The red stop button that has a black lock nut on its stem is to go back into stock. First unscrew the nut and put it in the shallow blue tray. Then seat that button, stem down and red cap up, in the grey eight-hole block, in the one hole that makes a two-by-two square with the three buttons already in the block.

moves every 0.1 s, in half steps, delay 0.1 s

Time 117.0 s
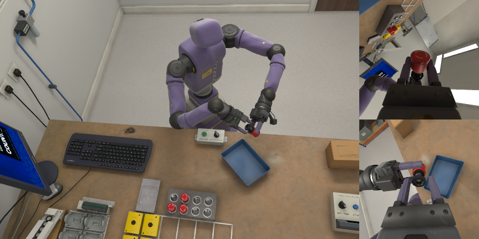C559 R529790404568570479447527419040e455792423 L533796400454518413557431456032e571780495

R500498503571574478500
R498498504571574478500
R498498504568572478500
R500498503564568479500
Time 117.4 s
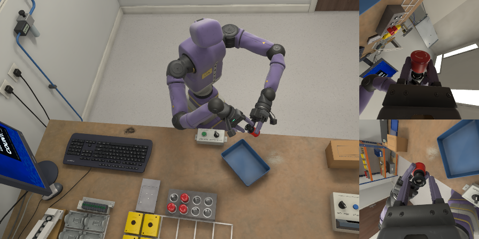C559 R529790404568570478427566484040e457795423 L533796400454518413557431456032e571780495

R500500503557558483460
R500500503533534490500
R501498504510512497500
hold
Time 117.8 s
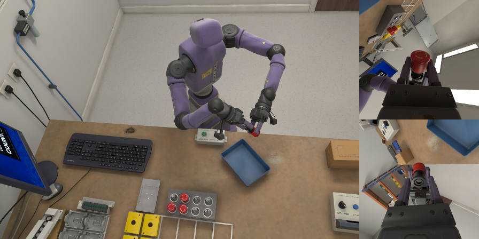C559 R529790404568570478441570540030e459797424 L533796400454518413557431456032e571780495

R498498504496494501500
R500498503475472508500
R500498503451450516500
R498498504436436521500
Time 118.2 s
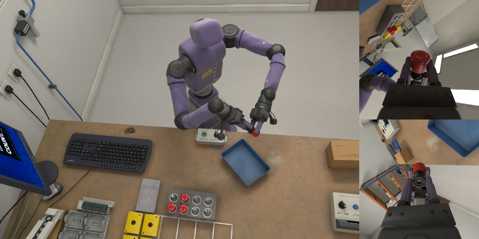C559 R530790404568570479436571529029e459796424 L533796400454518413557431456032e571780496

R498498504432428522500e495492497
R498498504429426522500
R498498504427426523500
R498498504427426523500
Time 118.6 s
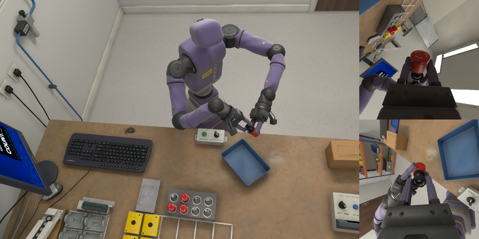C559 R529790404568570478429556457029e456794423 L533796400454518413557431456032e571781496

R498498504429426522500
R498498504427426523500
R497498503427426523500
R498498501427426523500
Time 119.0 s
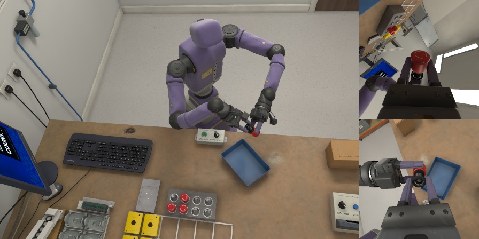C559 R529790404568570478465505407029e453791422 L533796400454518413557430456032e571781495

R500498503427426523500
R498498504427426523500
R497498503429426522500
R497498503429426522500
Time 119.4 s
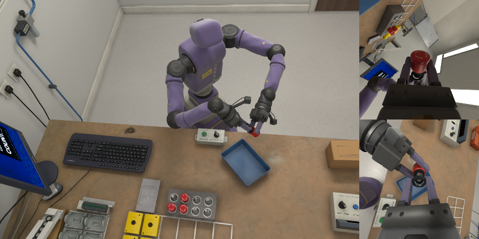C559 R529790404568570478524451416029e451788422 L533796400454518413557430456032e571781495

R498498501427428523500
R498496504427426523500
R497496503427426523500
R497496503429426522500
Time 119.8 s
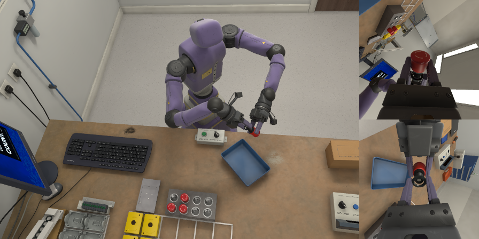C559 R529790404568570479567429478029e450786422 L533796400454518413557430456032e571780495

R497496503429426522500
R497496503427426523500
R495494504429426522500
R497494505433432520500
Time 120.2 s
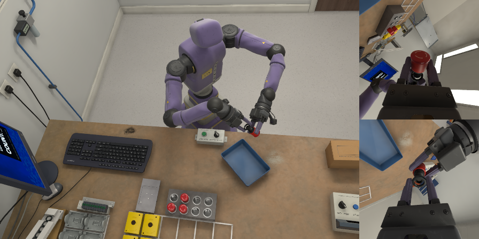C559 R529789404568570479568451555029e448784422 L533796400455518413557431456032e571780495

R498496504442442518500
R500498503465464512500
hold
hold
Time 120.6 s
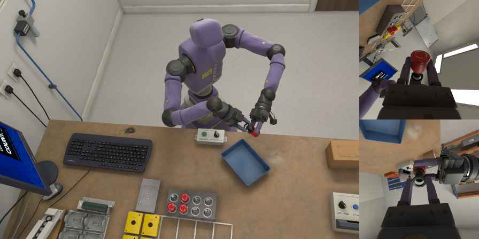C559 R528789404568570478540489591029e447783422 L533796400454518413557431456032e571781495

hold
hold
R495492507
R489486509
R482482510
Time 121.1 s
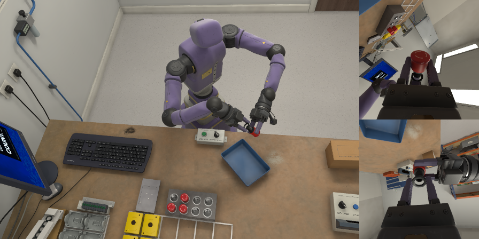C559 R528788405568570479540489591029e447782422 L533796400454518413557431456032e571781495

R477476510
R468468512504504499500
R464466510510514499500 L500498506499500498500
R477490504526532496500 L502498511491504487500
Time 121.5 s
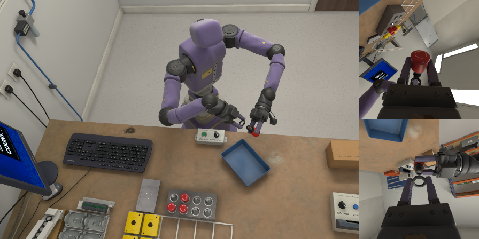C559 R522783406568570478541488590029e443780422 L533796400454518413557431456032e571781495

R493516495543550492500 L508498519482506473500
R504532489549560492500 L513502528475508461500
R510538487549564492500 L514502535467512449500
R511540485550566491500 L518502542459514437500
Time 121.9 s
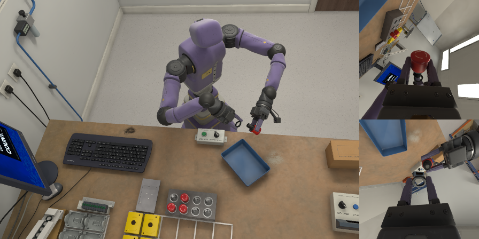C559 R520785405563574476567463564029e443780422 L535796403454516413541416464032e573784499

R510538487547566491500 L520502548454516428500
R510540487545568491500 L520502548450516427500
R510540487543570489500 L520502548449514425500
R510540487542570488500 L520502548449512425500
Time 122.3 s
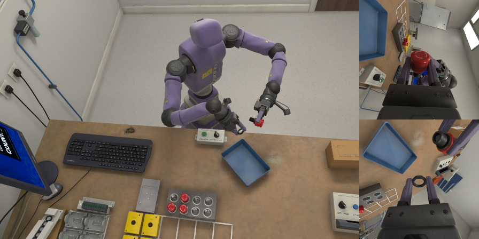C559 R522794401555579474583444506029e447784422 L540797412451511413488401494032e575795509

R510538487541570489500 L520502548447512427500
R508538485539570487500 L522504547447510427500
R508538485536572487500 L521504546447508427500
R507540486536574487500 L518502542451508434500
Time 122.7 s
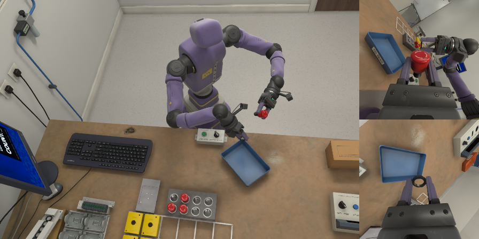C559 R525804397548583472564445446029e452788422 L546798423449506414437429532032e574805519

R507540486534574487500 L517502538458506441500
R508538485532574485500 L513502534463504450500
R510538487531574484500 L509500526469504461500
R508538485529574485500 L506500519478504471500
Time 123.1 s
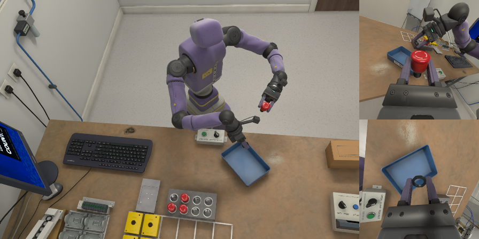C559 R527813393540587470515462409029e457792423 L550799431448502415417479551032e571812527

R508538485528576487500 L505500515485502479500
R507538486525576486500 L502498509491500489500
R507536486521572485500
R506532489520566486500
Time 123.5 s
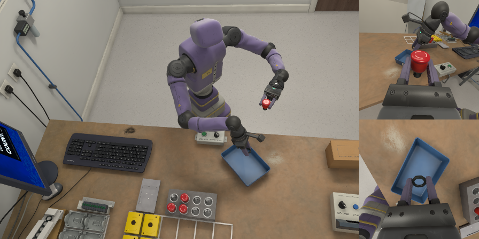C559 R529822389531590469458484411029e464796424 L552800434447500415415500553032e570814529

R505530490516558488500
R503534495509540492500
R500536497505522496500
R498530501503510497500
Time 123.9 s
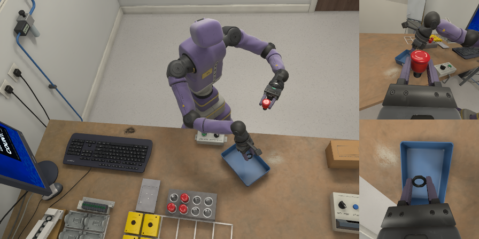C559 R531830387525591468424498435029e469799426 L552800434447500415415500553032e570814529

R497520503
R497510503
R498504501
hold
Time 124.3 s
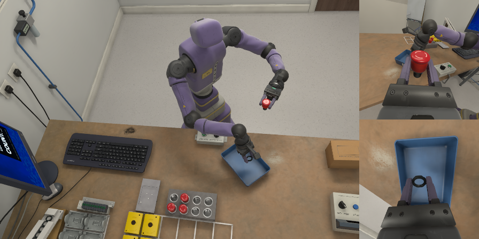C559 R531835387525591468421500439029e469801427 L552799434446500416416500554032e570814529

R497500503
hold
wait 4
R496496501 L497498500
hold
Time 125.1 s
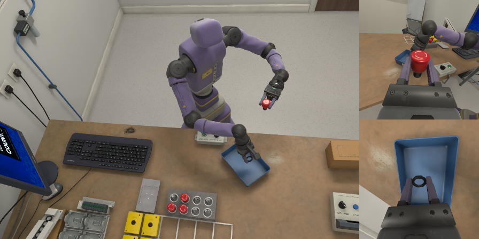C559 R531836386525591468421500439029e469801427 L552799434446500416416500554032e570814529

hold
hold
R483508499 L497498503
R470520496
R477538498
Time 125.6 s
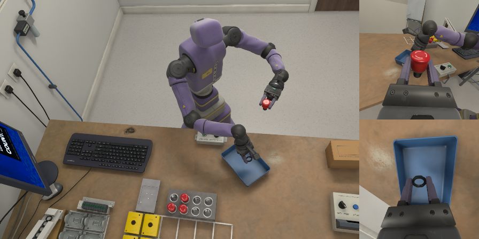C559 R530837386525591468421500439029e468801427 L552799434447499416416500553032e570814529

R490550498
R497546500
R498536504
R498524504
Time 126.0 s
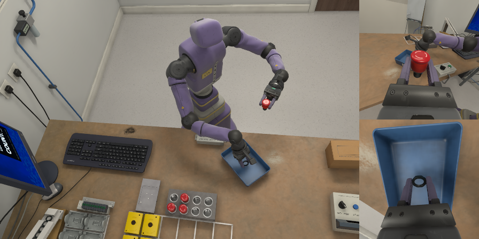C559 R527846385525591468421500439029e466805428 L552799434447500415415500553032e570814529

R497514503499502498513
R497504503
R497500503500500500500
hold
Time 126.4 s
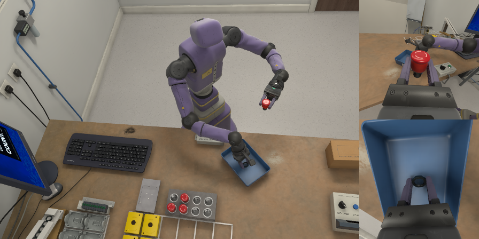C559 R527850385525591467420500439031e466807429 L552799434447500416416500554032e570814529

hold
hold
R497478503
R497454505
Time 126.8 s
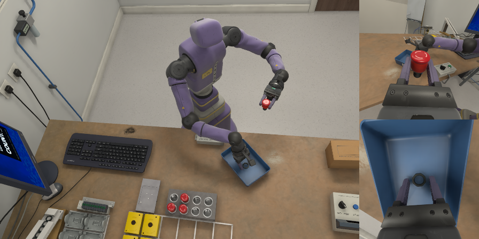C559 R527850385525591468421500439042e466807429 L552799434446500416416500554032e570814529

R495432507
R497416508e505474490
R502404527499494498500e505474490
R509400547497488497508
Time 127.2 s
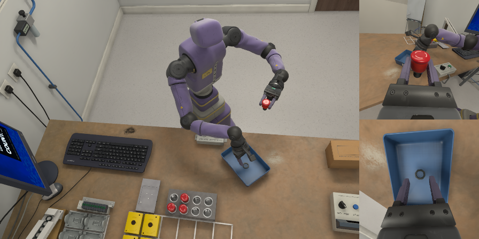C559 R527836386525591467421500439042e465803427 L552799434446499416416500554032e570814529

R514404565496486495500
R517410578495482494500
R519414581495480494500
R521414582495480494500e520460493
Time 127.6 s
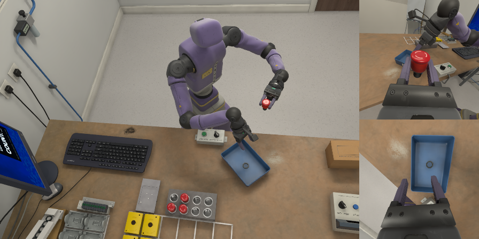C559 R530815399532589467428500431050e464797425 L552799434446499416416500554032e570814529

R522416584495482494500e518438490
R522420584495482494500e516420491
R527426587496484495500e523414499
R534432592499486496500e538420510
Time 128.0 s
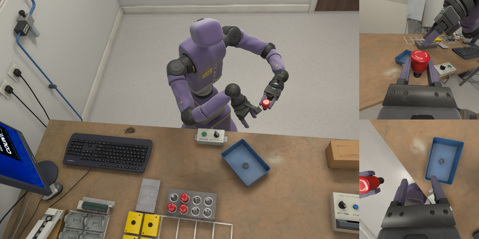C559 R535797417541585467438499421050e468784423 L552799434446499416416500554032e570814529

R537442589499488496500e548432519
R538456581497492497500e549444526
R537480558499494498500e538462523
R533504532500496497500e526486515
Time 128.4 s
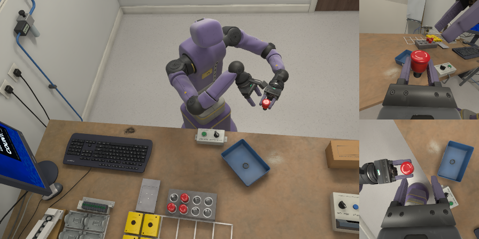C559 R543785436545583469445499417050e477769427 L552799434446499416416500554032e570814528

R522516510
R511518498502498499500
R506514498
R503506500
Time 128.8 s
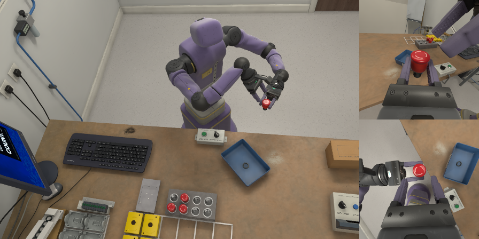C559 R549787440546583470446499416050e481767429 L552800434447499416416500553032e570814528

hold
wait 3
R497500500
R496500498
hold
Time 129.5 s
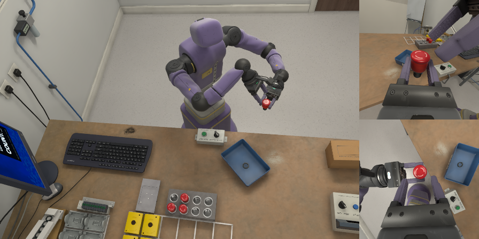C559 R550788439547583470447499415050e481768429 L552799434447499416416500553032e570814529

hold
hold
R502510496
R508522491
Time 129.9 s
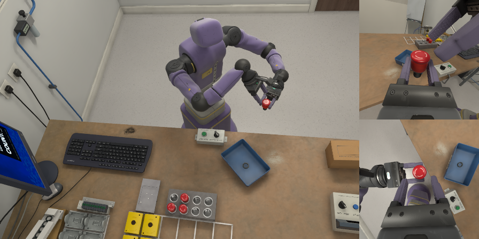C559 R550789439547583470447500415050e481768429 L552799434446499416416500554032e570814529

R512528490
R513526491
R509520492
R503516495
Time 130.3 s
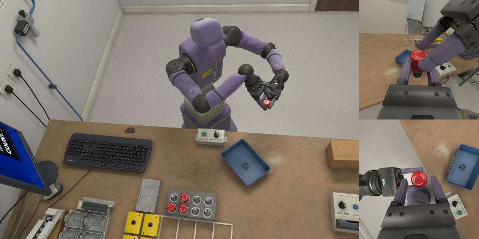C559 R553795436547583470447499415050e482771429 L552799434447499416416500553032e570814529

R500508497
hold
hold
R497498503500500500460
R496498501500500500460
